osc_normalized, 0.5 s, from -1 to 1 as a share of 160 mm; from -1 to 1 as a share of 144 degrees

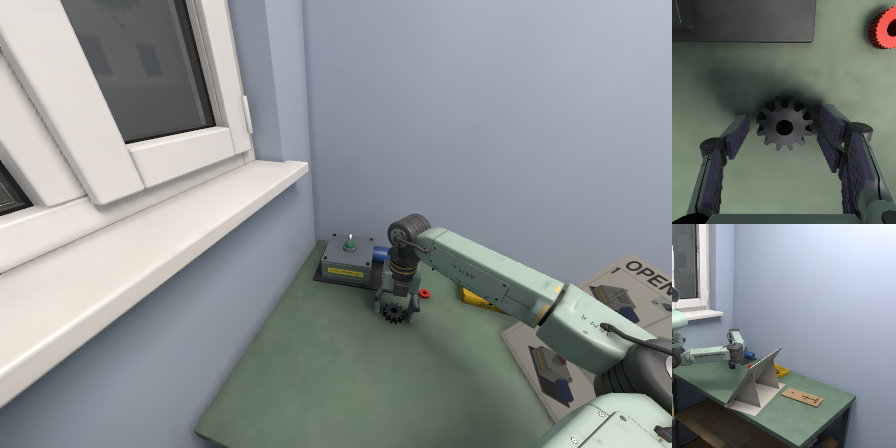R 683 2 23, 0 0 -100, 9 -100 0, 74. Base. Camera 242 27 538, 82 26 -51, 30 -95 0

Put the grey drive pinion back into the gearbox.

[-0.003, 0.000, -0.019, 0.000, 0.000, 0.000, 0.43, 0.000, 0.000, 0.000]
